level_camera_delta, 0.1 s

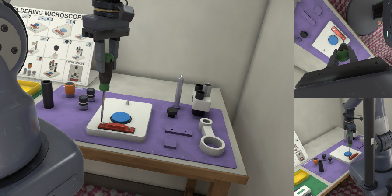R -85 190 568, 0 100 0, -60 0 -80, 31. Base. Camera 1177, 4 43 90, 100 -9 0

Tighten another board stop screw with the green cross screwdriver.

R500500503500448500490 B500500500
